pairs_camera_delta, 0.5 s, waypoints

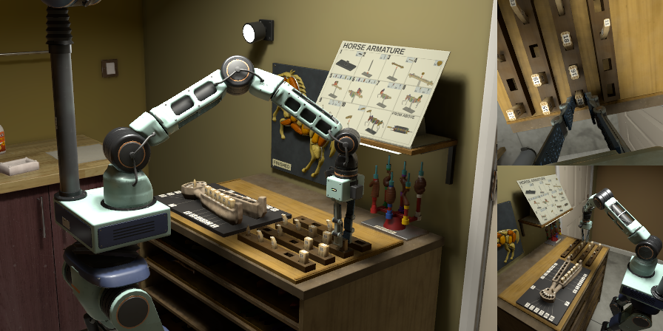R 268 204 1858, 0 96 28, 75 -18 64, 28. Base. Camera 767, 1 -96 -27

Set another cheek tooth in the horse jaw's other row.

position x=+0 y=+6 z=+2 rotation rx=+0.0 ry=-0.2 rz=-0.2 grip=-28 | base forward=+0 left=+0 turn_left=+0.0
